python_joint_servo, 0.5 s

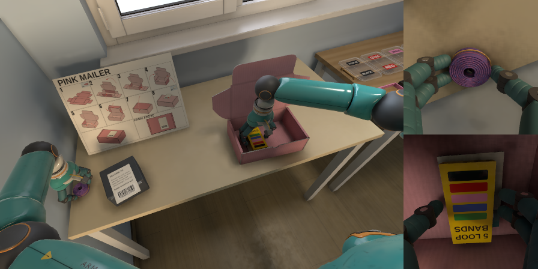R joints 102 23 -69 62 77 -86 -33, 576 26 31, 0 1 -100, -5 100 1, 67, tips 0 -43 146, 12 41 147, -12 41 147. L joints 72 87 -68 51 101 -65 -42, 502 679 20, 7 13 -99, -91 42 -1, 44, tips 0 31 145, 12 -31 147, -12 -30 146. Torso joints 381. Base. Camera 140 255 657, 62 -4 -78, -16 -98 -8
right.servo_j([1.783, 0.404, -1.203, 1.081, 1.346, -1.509, -0.582])
right.gripper.move(0.067)
right.move_thumb(0.000, -0.043, 0.146)
right.move_index(0.012, 0.041, 0.147)
right.move_middle(-0.012, 0.041, 0.147)
left.servo_j([1.261, 1.517, -1.183, 0.898, 1.754, -1.129, -0.735])
left.gripper.move(0.044)
left.move_thumb(0.000, 0.031, 0.145)
left.move_index(0.012, -0.031, 0.147)
left.move_middle(-0.012, -0.030, 0.146)
torso.move(0.381)
base.move(0.000, 0.000, 0.000)

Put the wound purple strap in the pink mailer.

right.servo_j([1.837, 0.443, -1.177, 1.133, 1.385, -1.572, -0.559])
right.gripper.move(0.068)
right.move_index(0.012, 0.042, 0.147)
right.move_middle(-0.012, 0.042, 0.147)
left.servo_j([1.261, 1.516, -1.183, 0.897, 1.754, -1.130, -0.736])
left.gripper.move(0.030)
left.move_thumb(0.000, 0.022, 0.143)
left.move_index(0.012, -0.024, 0.146)
left.move_middle(-0.012, -0.024, 0.146)
torso.move(0.380)
